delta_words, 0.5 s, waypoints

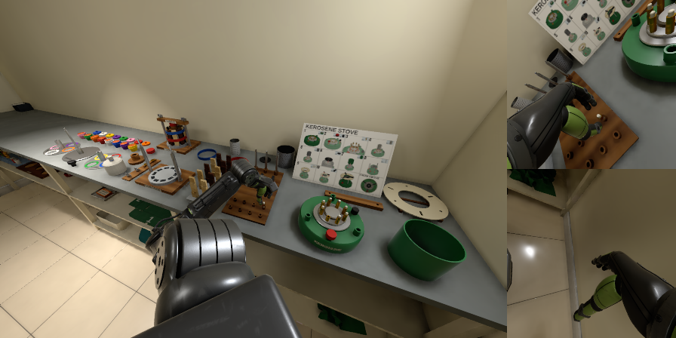R 318 926 -304, -1 97 -22, 88 12 46, 96, tips 15 -12 123, 21 106 124, 4 106 125, -13 107 122, -28 104 102. L 45 505 507, 1 100 0, -60 1 -80, 34, tips 15 -23 125, 24 -71 125, 6 -71 126, -10 -40 66, -21 -39 59. Base. Head 66 35. Camera 1437, 0 57 82, 100 0 0

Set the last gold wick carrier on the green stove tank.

R right 0 tipaway 0t500500500i500500500r500500500 L down 10 tipaway 0 close 4t500495499i500501500m500503499r500500500l501500499 B500500500
